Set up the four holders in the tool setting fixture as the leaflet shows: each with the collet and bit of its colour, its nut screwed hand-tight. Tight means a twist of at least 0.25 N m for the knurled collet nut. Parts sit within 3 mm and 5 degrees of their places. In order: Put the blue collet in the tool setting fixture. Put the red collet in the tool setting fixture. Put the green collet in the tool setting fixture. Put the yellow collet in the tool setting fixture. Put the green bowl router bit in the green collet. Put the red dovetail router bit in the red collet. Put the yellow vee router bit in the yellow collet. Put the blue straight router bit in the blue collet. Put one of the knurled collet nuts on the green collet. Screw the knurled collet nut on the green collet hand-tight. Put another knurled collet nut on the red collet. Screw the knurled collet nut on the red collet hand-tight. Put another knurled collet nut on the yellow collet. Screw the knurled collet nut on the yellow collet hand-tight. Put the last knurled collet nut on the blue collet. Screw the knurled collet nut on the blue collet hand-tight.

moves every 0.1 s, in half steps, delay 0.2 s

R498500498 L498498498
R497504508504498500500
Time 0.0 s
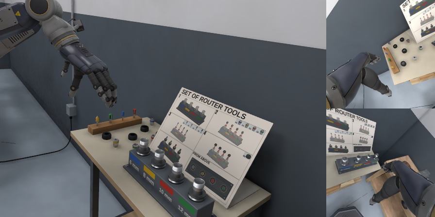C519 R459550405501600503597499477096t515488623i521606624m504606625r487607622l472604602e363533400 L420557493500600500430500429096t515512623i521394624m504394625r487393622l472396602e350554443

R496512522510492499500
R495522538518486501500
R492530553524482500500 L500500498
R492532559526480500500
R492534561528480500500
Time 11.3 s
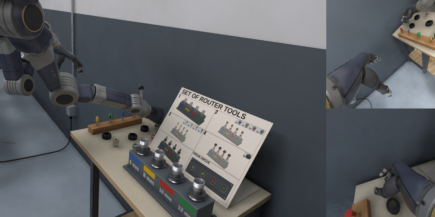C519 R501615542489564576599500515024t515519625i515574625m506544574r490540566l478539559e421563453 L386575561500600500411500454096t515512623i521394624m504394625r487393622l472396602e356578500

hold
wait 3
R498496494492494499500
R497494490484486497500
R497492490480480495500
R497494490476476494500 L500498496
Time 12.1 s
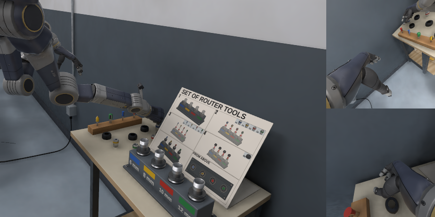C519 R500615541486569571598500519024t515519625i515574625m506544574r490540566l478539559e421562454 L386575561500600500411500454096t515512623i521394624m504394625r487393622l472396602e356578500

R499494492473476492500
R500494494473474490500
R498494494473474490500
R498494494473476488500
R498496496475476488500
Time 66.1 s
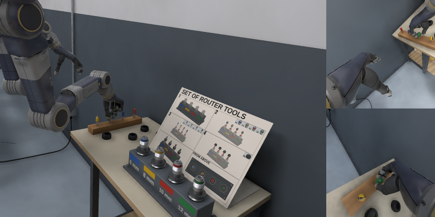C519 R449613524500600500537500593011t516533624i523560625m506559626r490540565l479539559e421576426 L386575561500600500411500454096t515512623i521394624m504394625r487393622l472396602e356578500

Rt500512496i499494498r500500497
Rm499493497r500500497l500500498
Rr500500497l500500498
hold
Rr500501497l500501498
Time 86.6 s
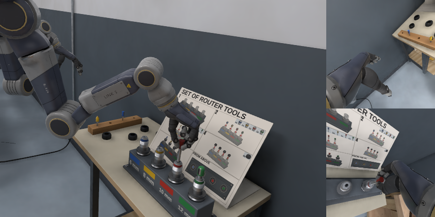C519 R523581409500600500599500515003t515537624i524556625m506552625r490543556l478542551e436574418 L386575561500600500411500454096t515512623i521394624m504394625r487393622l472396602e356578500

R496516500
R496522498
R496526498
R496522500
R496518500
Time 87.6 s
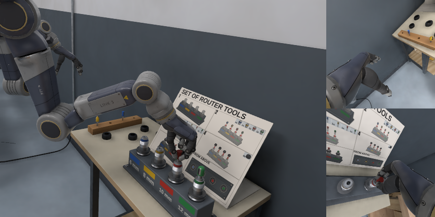C519 R523590409501600500599499515003t515537624i524556625m506552625r490543556l478542551e431576416 L386575561500600500411500454096t515512623i521394624m504394625r487393622l472396602e356578500

Rt501504499i499497499m500499499
Rt500499500i500501500m500501500
Rt500498500i500502500m500502500
Rt500497500i500503500m500503500
Rt500496500i500504500m500505500
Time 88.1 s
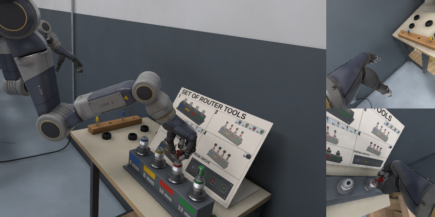C519 R523590409500600500599500515005t515535624i524558626m506553625r490543556l478542551e431576416 L386575561500600500411500454096t515512623i521394624m504394625r487393622l472396602e356578500

Rt500490500i500511499m500514500r500498504l501498503
Rt500492500i500509499m500517500r500499503l500499503
Ri500506500m500510501r500498507l500498505
Rm500502500r500499504l500499503
Rm500498500r500500504l500500503
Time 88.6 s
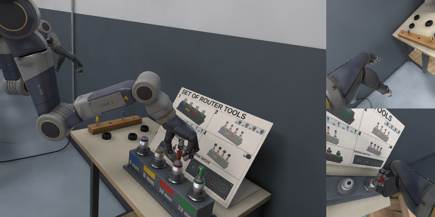C519 R523590410500600500599500515029t515525624i524569625m506571625r490542560l478540555e431576416 L386575561500600500411500454096t515512623i521394624m504394625r487393622l472396602e356578500

Rm500499500r500500502l501500502
Rr500500502
Rr500500502l500500501
R498496498r500500502l500500501
R498478498r500499501
R496460504500498500500
R480458529500486500500
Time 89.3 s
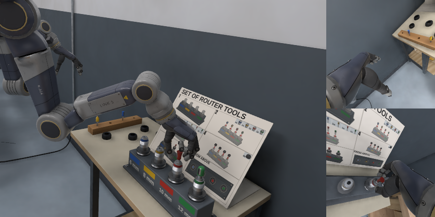C519 R523589409500600500599500515029t515525624i524569625m506569625r490541566l478540559e432576416 L386575561500600500411500454096t515512623i521394624m504394625r487393622l472396602e356578500

R460466555500474502500
R447480574500470500500
R439494580500470500500
R433504583500470502500
R433508583500470502500
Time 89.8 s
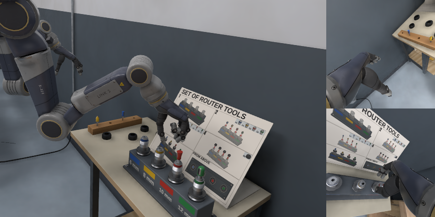C519 R512582425501600500593500536029t515525624i524569625m506569625r490540566l478540559e428577416 L386575561500600500411500454096t515512623i521394624m504394625r487393622l472396602e356578500

R431512581502470500500
R431514579502472500500
R431516577500474500500
R431516577500472500500
R431518577502472502500
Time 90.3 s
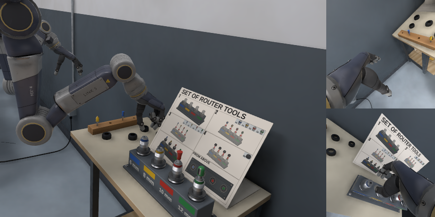C519 R493585447501600499580500559029t515525624i524569625m506569625r490540566l478540559e415579411 L386575561500600500411500454096t515512623i521394624m504394625r487393622l472396602e356578500

R431518579502474502500
R431518579500474500500
R431518577500474500500
R433518577502474500500
R433518577502474500500
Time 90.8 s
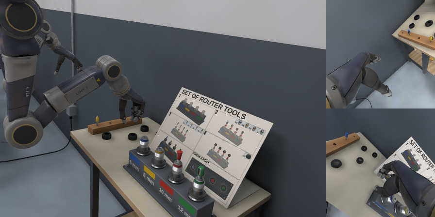C519 R475590469500600499563500578029t515525624i524569625m506569625r490540566l478540559e410579406 L386575561500600500411500454096t515512623i521394624m504394625r487393622l472396602e356578500

R431520577500474500500
R431520577500474500500
R431520575502474502500
R431522575502474502500
R433522575502474500500
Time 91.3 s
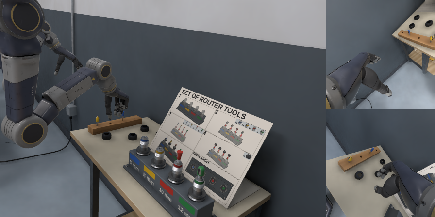C519 R456596491500600499541500591029t515525624i524569625m506569625r490540566l478540559e412579407 L386575561500600500411500454096t515512623i521394624m504394625r487393622l472396602e356578500

R435524571500474500500
R442522560500480500500
R453520547502486500500
R464516535502490500500
R474512524
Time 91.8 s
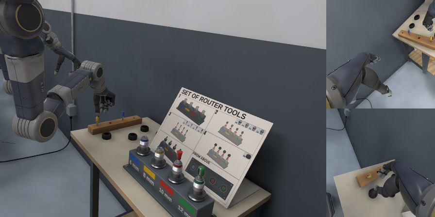C519 R440602509500600499522501598029t515525624i524569625m506569625r490540566l478540559e416579414 L386575561500600500411500454096t515512623i521394624m504394625r487393622l472396602e356578500

R487506511
hold
hold
hold
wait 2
R500498496
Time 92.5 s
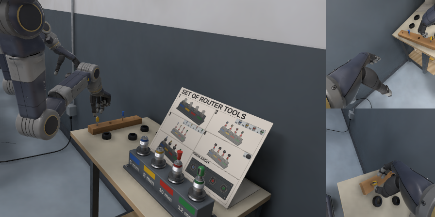C519 R436604513500600500520500598029t515525624i524569625m506569625r490540566l478540559e417579416 L386575561500600500411500454096t515512623i521394624m504394625r487393622l472396602e356578500

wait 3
R500510498
R500520496
R500526496
R500528498
R500526498
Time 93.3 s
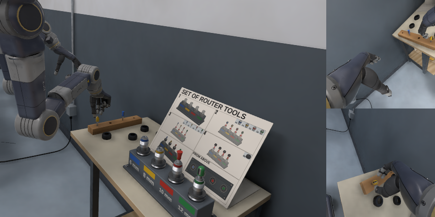C519 R436607513500600500520500598029t515525624i524569625m506569625r490540566l478540559e416579414 L386575561500600500411500454096t515512623i521394624m504394625r487393622l472396602e356578500

R500522496
R500512498
hold
hold
Rt500503500i499495500m500496500
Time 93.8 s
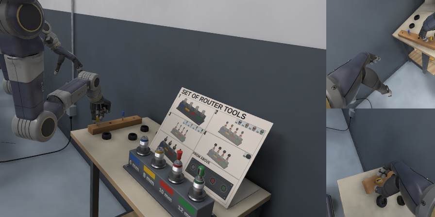C519 R436613513500600500520500598029t515525624i524569625m506569625r490540566l478540559e416579413 L386575561500600500411500454096t515512623i521394624m504394625r487393622l472396602e356578500

Rt500504500
Rt500504500i500494500m500495500
Rt500504500i500495500m500495500
Rt500503500i500495500m500495500
Rt500503500i500494500m500495500
Rt500503500i500494500m500495500
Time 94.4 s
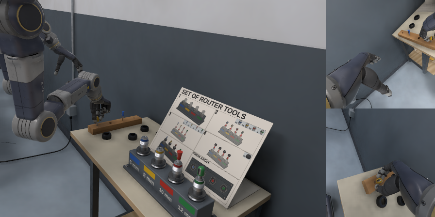C519 R436613513500600500520500598017t515530624i524562626m506563625r490540566l478540559e416579413 L386575561500600500411500454096t515512623i521394624m504394625r487393622l472396602e356578500

Rt500504500i500494500m500495500
Rt500499500i500499499m500495500
Rt500503499i499497499m500499499
Rt501511497i499495498m500497498r500500498l501500499
Rt501514496i499494498m499497498r500500497l501500497
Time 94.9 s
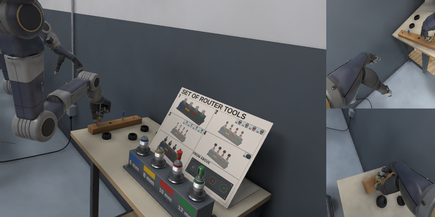C519 R436613513500600500520500598011t515530625i524556626m506556626r490540566l478540559e416579413 L386575561500600500411500454096t515512623i521394624m504394625r487393622l472396602e356578500

Rm499496498r500500497
Ri498493498m500494498r500500497l500500498
Rt501512497m500494497r500500497l500500498
Rm500493497r500500497l500501498
Rr500500497l501501498
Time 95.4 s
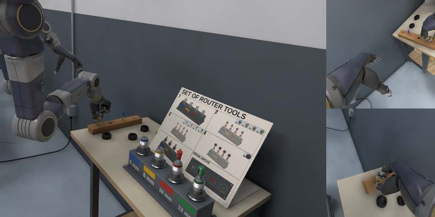C519 R436613513500600500520500598008t515533624i524555626m506557625r490540562l479540556e416579413 L386575561500600500411500454096t515512623i521394624m504394625r487393622l472396602e356578500

Rt502513496i499493497r500501497l500501498
Rl500501498
R500496496t502514496i498492497r500501498l500500498
R500480496t501514495l500501498
R502462496500502500500r499501499
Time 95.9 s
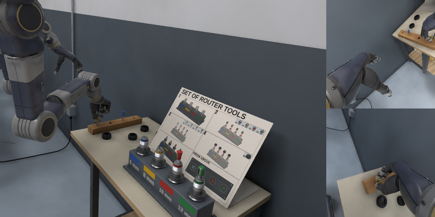C519 R436613513500600500520500598007t515533624i524555625m506557625r490541558l479541553e416579413 L386575561500600500411500454096t515512623i521394624m504394625r487393622l472396602e356578500

R513446481500510500500t501515495m499492496
R528438464500518500500i498491497r500502499
R544444445500522500500t502516495
R558454432500526500500
R561460426500526500500
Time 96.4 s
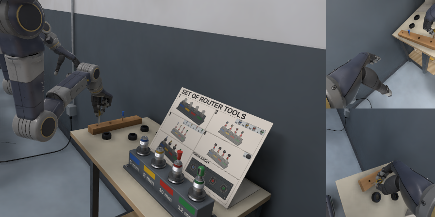C519 R439602509500600500527500596007t515534624i524555626m506557625r490542556l478542551e416579413 L386575561500600500411500454096t515512623i521394624m504394625r487393622l472396602e356578500

R561462424500526500500
R561464424498526500500
R563464426498524500500
R563466426498524500500
R561466426500524500500
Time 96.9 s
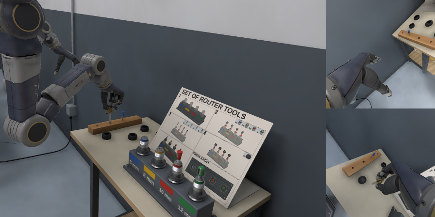C519 R458590487500600500551500586007t515534624i524555626m506557625r490543556l478542551e412579407 L386575561500600500411500454096t515512623i521394624m504394625r487393622l472396602e356578500

R561466426500524500500
R563466424498524500500
R563468424498524500500
R561472426500522498500
R563476424500524498500
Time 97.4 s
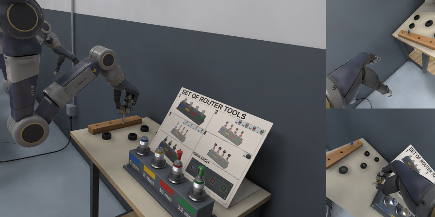C519 R475581467500600500570500572007t515534624i524555626m506557625r490543556l478542551e414579410 L386575561500600500411500454096t515512623i521394624m504394625r487393622l472396602e356578500

R563478422500524500500
R563484422498524500500
R565490421498524500500
R563496422500526500500e529494520
R559502426500526498500
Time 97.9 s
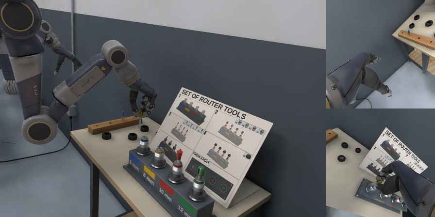C519 R493575446500600500584500554007t515534624i524555626m506557625r490543556l478542551e422578415 L386575561500600500411500454096t515512623i521394624m504394625r487393622l472396602e356578500

R550508436500522498500
R541512447500520498500
R528518464498516500500
R517522479498512500500
R505514492
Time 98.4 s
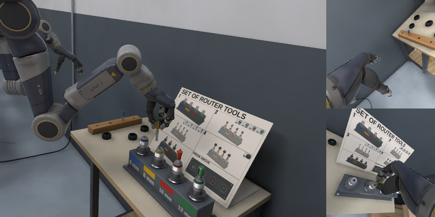C519 R507577429500600500594500535007t515534624i524555626m506557625r490543556l478542551e427577417 L386575561500600500411500454096t515512623i521394624m504394625r487393622l472396602e356578500

hold
hold
hold
hold
hold
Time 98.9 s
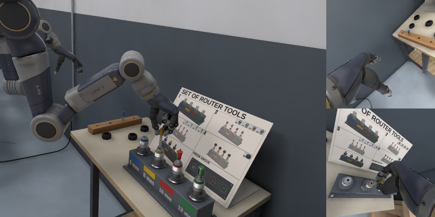C519 R509580427500600500595500532007t515534624i524555626m506557625r490543556l478542551e426577416 L386575561500600500411500454096t515512623i521394624m504394625r487393622l472396602e356578500

hold
hold
R498500500i498490496
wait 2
R498498498
hold
R498498500
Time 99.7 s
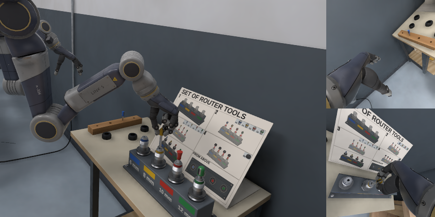C519 R509580427500600500595500532006t515534624i524554626m506557625r490543556l478542551e426577416 L386575561500600500411500454096t515512623i521394624m504394625r487393622l472396602e356578500

R500500504
R500504502
R498506500
R498506498
R498508498
R498512498
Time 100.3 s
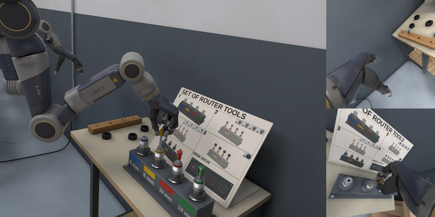C519 R509581428500600500595500532006t515534624i524554626m506557625r490543556l478542551e425578416 L386575561500600500411500454096t515512623i521394624m504394625r487393622l472396602e356578500

R498518498
R498522500
R498524500
R498522498
R498518498
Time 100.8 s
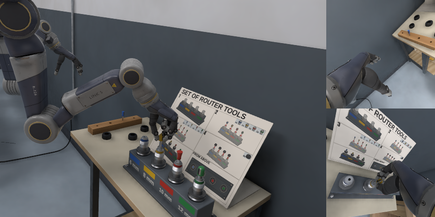C519 R509587428500600500595500532006t515534624i524554626m506557625r490543556l478542551e421578414 L386575561500600500411500454096t515512623i521394624m504394625r487393622l472396602e356578500

R498512498
R498506500
R498502500
hold
hold
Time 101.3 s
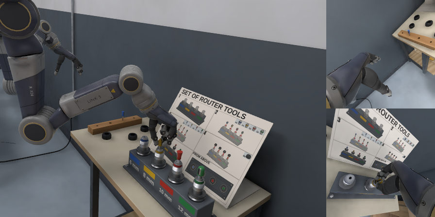C519 R509590428500600500595500532006t515534624i524554625m505557625r490543556l478542551e419579413 L386575561500600500411500454096t515512623i521394624m504394625r487393622l472396602e356578500

Rt501508498i498495498m500496498
Rt501500500i500500501m500499500
Rt500499500i500502500m500501500
Rt500498500i500502500m500503500
Rt500497499i500506500m500504499
Rt500492500i501512499m500508500r500499502l500499501
Rt500493500i500512499m500508500r500497503l501497503
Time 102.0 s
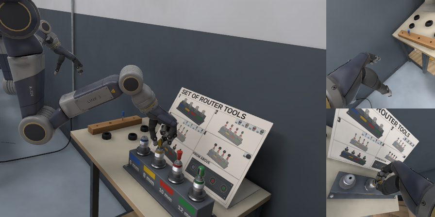C519 R509590428500600500595500532011t515531624i524557626m505560625r490543556l478542551e419579413 L386575561500600500411500454096t515512623i521394624m504394625r487393622l472396602e356578500

Rt500496500i499507499r500498506l500499504
Rm501503500r500499504l500499503
Rm501501500l500499505
Rr500500502
Rl501500504
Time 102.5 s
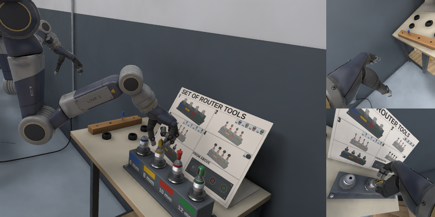C519 R509590428500600500595500532028t515525624i524568625m506568625r490541561l478540555e419579413 L386575561500600500411500454096t515512623i521394624m504394625r487393622l472396602e356578500

Rr500500502
Rr500500502
R500488498r500500502
R498466498r500500502
R491460519500494500500
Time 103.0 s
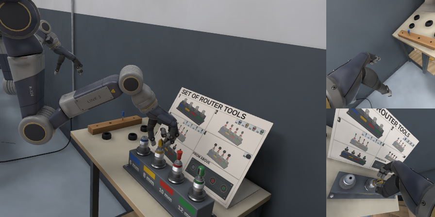C519 R509589428500600500595500532028t515525624i524568625m506568625r490540565l479539560e420579413 L386575561500600500411500454096t515512623i521394624m504394625r487393622l472396602e356578500

R480474554500482500500
R468492582500476500500t500501500m500499500
R460506595500474500500t501506499i500498500m500497499r500500499l500500499
R459512599502474500500t500501500i500501500m500499500r499500500l500499500
R457516599502476500500t501507499i500497500m500497499r500500499l500500499
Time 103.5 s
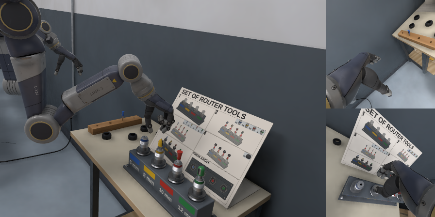C519 R503584444500600499589500546026t515526624i524568625m506567625r490540566l479539560e421578415 L386575561500600500411500454096t515512623i521394624m504394625r487393622l472396602e356578500

R455516599500476500500t500500501i500500501m500500501r500500501l500500501
R455516599500476500500t500505499i500497499m500497499r500500499l500500499
R457516599502478500500t499496501i500501500m500502501r500500501l500500501
R457516597502478500500
R457516597500478500500
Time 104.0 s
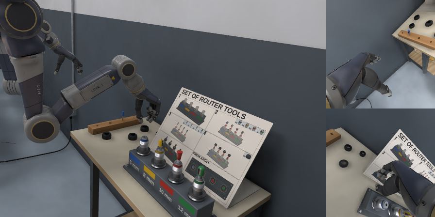C519 R492588469500600499577500564019t515531623i524566625m506565624r490540565l479539559e419579415 L386575561500600500411500454096t515512623i521394624m504394625r487393622l472396602e356578500

R457516597500478500500t500498500
R457516597502478500500
R455518597502476500500
R455518597502476500500
R455518597502478500500
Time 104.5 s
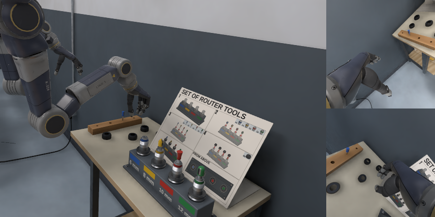C519 R479594499500600499560501580026t515526624i524567625m506567626r490540566l479539560e423577422 L386575561500600500411500454096t515512623i521394624m504394625r487393622l472396602e356578500

R457520597502478500500
R456524595502478500500
R458524587502480500500
R463522573502482500500
R472518556502488500500
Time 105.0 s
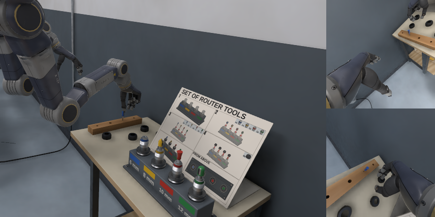C519 R467600526500600499542501591026t515526624i524567625m506567626r490540566l479539560e427572434 L386575561500600500411500454096t515512623i521394624m504394625r487393622l472396602e356578500

R481514539
R488508525
R495504508
hold
hold
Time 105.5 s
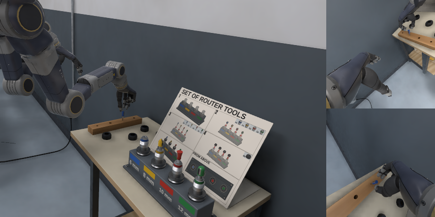C519 R462604537500600500537500593026t515526624i524567625m506567626r490540566l479539560e428569440 L386575561500600500411500454096t515512623i521394624m504394625r487393622l472396602e356578500

hold
hold
hold
R502498496
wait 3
R500508496
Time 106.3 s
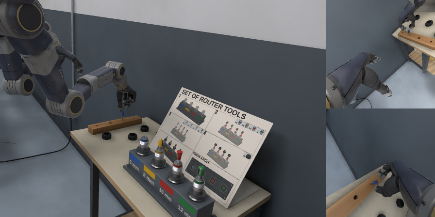C519 R462604536500600500537500593026t515526624i524567625m506567626r490540566l479539560e428570440 L386575561500600500411500454096t515512623i521394624m504394625r487393622l472396602e356578500

R500520496
R500528496
R500528498
R500526498
R498522496
